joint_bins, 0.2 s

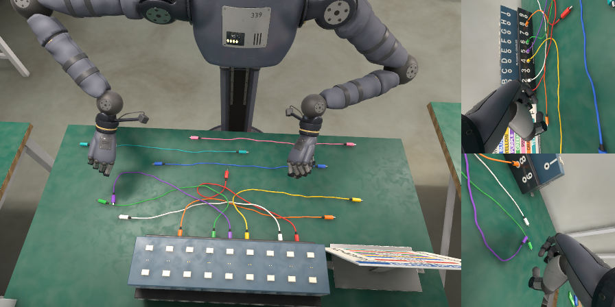R joints -19 91 -31 127 -1 -51 69, 366 -438 894, 6 -42 -91, 99 15 0, 14, tips 17 26 107, 17 65 108, 6 44 74, -10 40 66, -22 39 59. L joints 8 57 -56 136 -9 -67 16, 380 214 897, 41 44 -80, -67 74 6, 10, tips 18 -29 107, 18 -65 108, 6 -43 74, -10 -40 66, -21 -39 60. Torso joints 787. Base. Camera 791 -37 1760, -49 1 -87, -2 100 2

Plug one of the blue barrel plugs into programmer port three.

128 127 128 127 127 128 128 32 128 127 128 128 128 128 128 128 128 128 128 128 128 128 128 140 117 117 125 143 137 106 27 128 128 128 128 128 128 128 128 128 128 128 128 128 128 128 129 128 128 128
